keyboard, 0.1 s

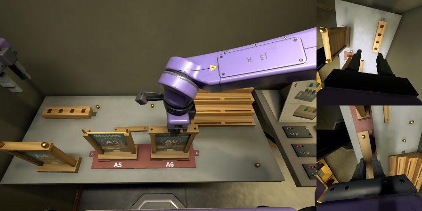R 47 428 218, 1 100 0, -2 0 100, 23. L -435 354 342, 0 100 0, -1 0 100, 46. Head -1 54. Camera 655, 0 81 58, 100 0 0

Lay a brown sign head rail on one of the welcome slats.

R> d1 z23
